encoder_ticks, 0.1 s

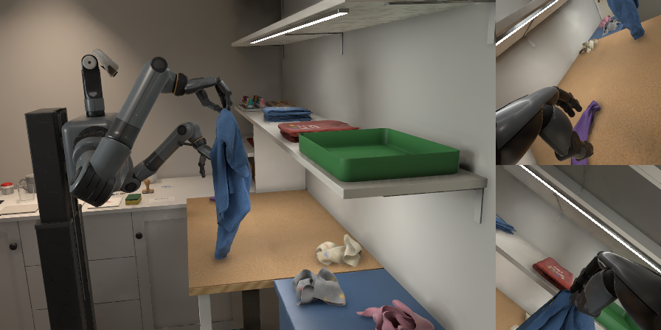R joints 11 77 42 124 -105 74 -155, 475 -288 1340, 60 7 -80, 79 7 60, 0, tips 16 32 123, 23 47 124, 6 48 125, -13 48 121. L joints -2 30 14 134 54 -98 -16, 452 307 988, 0 0 -100, -81 59 0, 60, tips 17 -9 123, 27 -85 125, 6 -85 124, -16 -85 121. Torso joints 683. Base. Camera 350 -1631 1463, 13 97 -22, 99 -15 -4
2169,2926,2528,3454,857,2885,284,0,16,32,123,23,47,124,6,48,125,-13,48,121,2031,2387,2213,3575,2663,938,1869,60,17,-9,123,27,-85,125,6,-85,124,-16,-85,121,683,0,0,2048

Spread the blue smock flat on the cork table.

2165,2953,2539,3433,809,2936,321,0,20,61,111,22,30,115,6,38,119,-12,48,120,2006,2383,2237,3596,2665,932,1874,60,17,-8,123,27,-85,125,6,-85,125,-16,-85,121,682,0,0,2048
